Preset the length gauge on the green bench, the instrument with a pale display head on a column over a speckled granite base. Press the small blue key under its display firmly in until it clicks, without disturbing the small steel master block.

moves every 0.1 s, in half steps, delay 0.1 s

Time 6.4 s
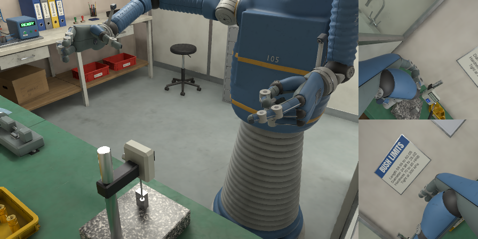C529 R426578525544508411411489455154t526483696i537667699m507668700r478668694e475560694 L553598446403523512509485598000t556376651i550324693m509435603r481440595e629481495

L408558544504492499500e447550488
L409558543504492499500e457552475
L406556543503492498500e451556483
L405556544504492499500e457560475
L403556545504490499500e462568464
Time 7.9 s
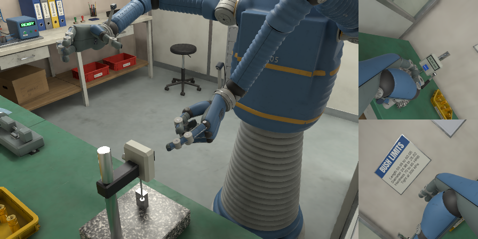C529 R426577525544508410411488455154t526483696i537667699m507668700r478668694e475560694 L495633470403524491485476596000t556376651i550324693m509435603r481440595e601522483

L501498502
hold
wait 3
L504496499
L507494499
L507492499
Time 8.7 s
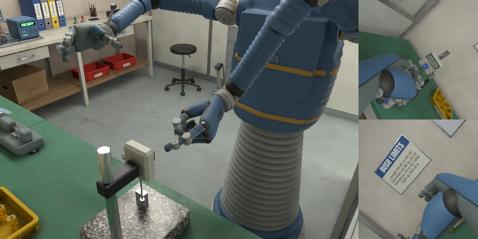C529 R426577525544508411411488455154t526483696i537667699m507668700r478668694e475560694 L494634470403524492486476596000t556376651i550324693m509435603r481440595e601524482

hold
hold
hold
L490498485
L475498468
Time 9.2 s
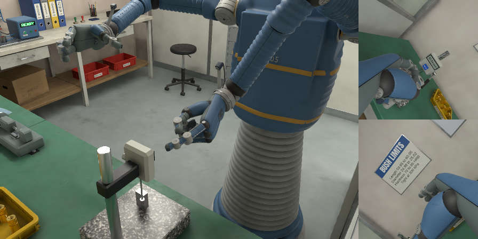C529 R426577525544508411411488455154t526483696i537667699m507668700r478668694e475560694 L495633470403524492486476596000t556376651i550324693m509435603r481440595e602523482

L465496452
L461496447
L464496447
L469494453
L477494464
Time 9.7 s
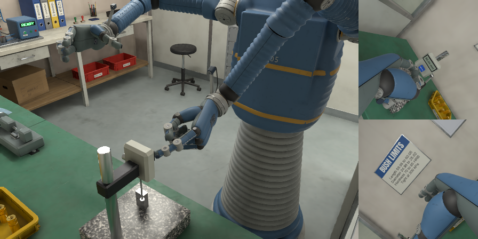C529 R426577525544508410411489455154t526483696i537667699m507668700r478668694e475560694 L486633460403524492486476596000t556376651i550324693m509435603r481440595e603526479

L485494474
L490496480
L492496483
L495498487
L493498488
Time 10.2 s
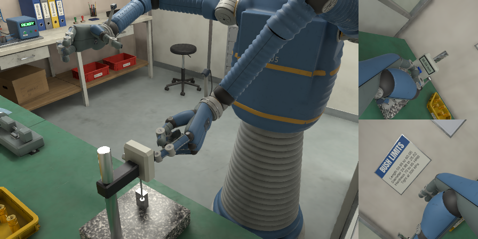C529 R426577525544508410411488455154t526483696i537667699m507668700r478668694e475560694 L481633454403524492486476596000t556376651i550325694m509435603r481440595e603527478

hold
L494496492
Li502495498
Li502494497
Li502493497
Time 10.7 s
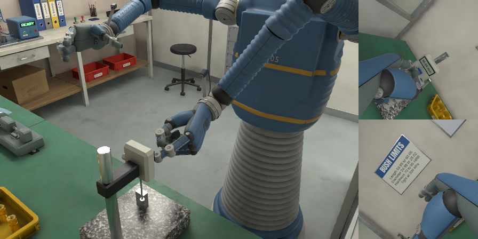C529 R426577525544508411411489455154t526483696i537667699m507668700r478668694e475559694 L481633453404524489484477596000t556376651i549329695m509435603r481440595e602528479

L498496497i502492497
L505496506
L515496519i502492497
L534494537i501493497e499492506
L550492557
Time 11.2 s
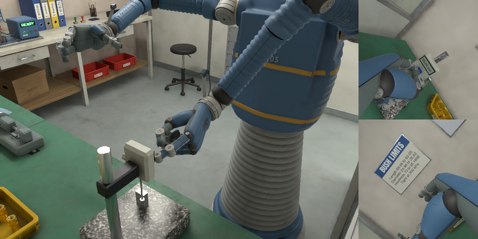C529 R426578525544508411411489455154t526483696i537667699m507668700r478668694e475560694 L481633454404525490484476596000t556376651i551323693m509435603r481440595e602528478

L562490576i499502501
L564486582i499504502
R504494505 L559480576i499504502
L548476564
L536478546
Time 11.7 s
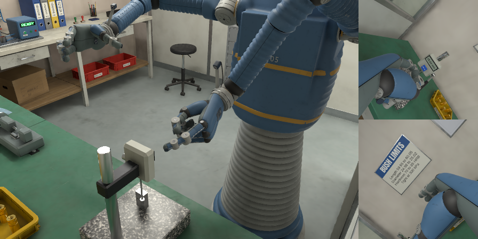C529 R426577525544508411411488455154t526483696i537667699m507668700r478668694e475560694 L495631470404525491485476596000t556376651i550323693m509435603r481440595e603522482

R504496502 L523482530
L514488515
L507492505
hold
hold
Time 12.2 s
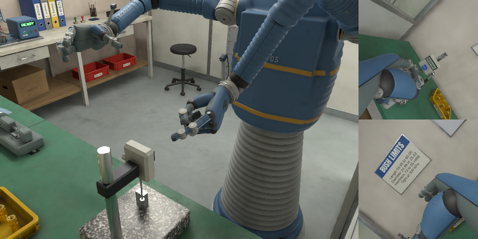C529 R426577525544508411411488455154t526483696i537667699m507668700r478668694e475560694 L499628476403525491485476596000t556376651i550324693m509435603r481440595e603518483

hold
hold
hold
hold
hold
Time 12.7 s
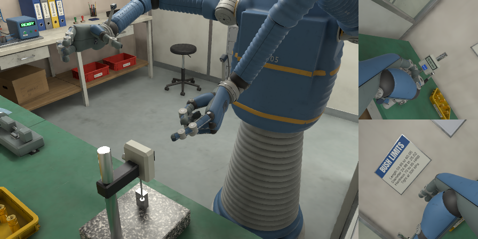C529 R426577525544508411411488455154t526483696i537667699m507668700r478668694e475560694 L499628477403524492486476596000t556376651i550324693m509435603r481440595e603519483

hold
hold
hold
hold
hold
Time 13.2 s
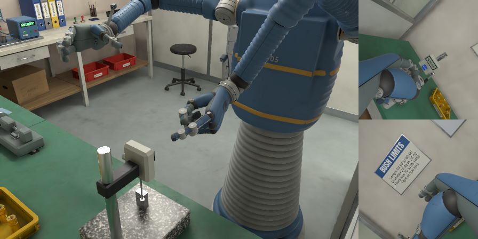C529 R426577525544508411411488455154t526483696i537667699m507668700r478668694e475560694 L499628477403524492486476596000t556376651i550324693m509435603r481440595e603519483

done
